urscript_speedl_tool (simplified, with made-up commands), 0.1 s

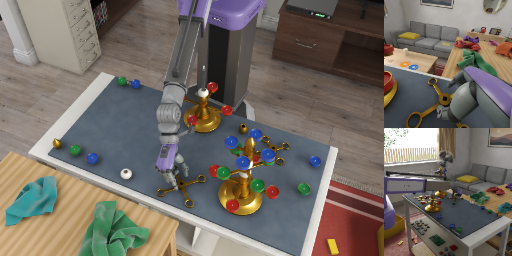R -36 1115 728, 43 87 -26, -51 0 -86, 27, tips 15 17 122, 15 81 123, 7 37 87, -9 32 78, -18 32 70. Base. Camera 1163, 0 76 65, 100 0 0

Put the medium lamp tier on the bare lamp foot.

speedl(in_tool([-0.029, 0.007, 0.055, 0.00, 0.00, 0.00]), a=5)
rq_move(214)
set_thumb([0.000, 0.020, 0.000])
set_index([0.000, -0.015, 0.000])
set_middle([0.000, 0.000, 0.000])
set_ring([0.000, 0.000, 0.000])
set_little([0.000, 0.000, 0.000])
set_base([0.000, 0.000, 0.00])
